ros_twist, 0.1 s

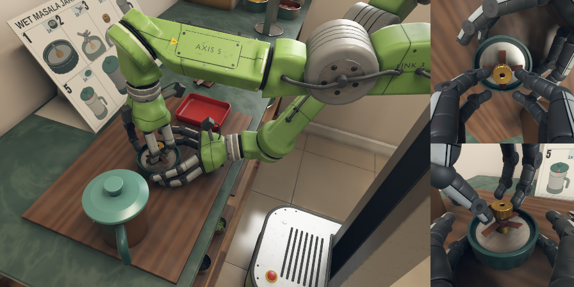R 506 256 41, 90 35 -25, 37 -93 0, 126, tips 19 -73 146, 18 69 147, -18 54 146, -18 -53 146. L 522 274 78, 0 0 -100, -88 48 0, 32, tips 19 24 146, 18 -24 147, -18 -23 146, -18 24 146. Base. Camera 262 664 568, 20 -67 -71, -93 -35 7

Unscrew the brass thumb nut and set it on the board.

right_twist: {linear: {x: 0.000, y: 0.000, z: 0.000}, angular: {x: 0.00, y: 0.00, z: 0.00}}
right_gripper: {position: 0.126}
right_thumb: {thumb_x: 0.000, thumb_y: 0.000, thumb_z: 0.000}
right_index: {index_x: 0.000, index_y: 0.000, index_z: 0.000}
right_middle: {middle_x: 0.000, middle_y: 0.000, middle_z: 0.000}
right_ring: {ring_x: 0.000, ring_y: 0.000, ring_z: 0.000}
left_twist: {linear: {x: 0.015, y: -0.025, z: 0.001}, angular: {x: 0.00, y: 0.01, z: -2.19}}
left_gripper: {position: 0.032}
left_thumb: {thumb_x: 0.000, thumb_y: 0.000, thumb_z: 0.000}
left_index: {index_x: 0.000, index_y: 0.000, index_z: 0.000}
left_middle: {middle_x: 0.000, middle_y: 0.000, middle_z: 0.000}
left_ring: {ring_x: 0.000, ring_y: 0.000, ring_z: 0.000}
cmd_vel: {linear: {x: 0.000, y: 0.000}, angular: {z: 0.00}}
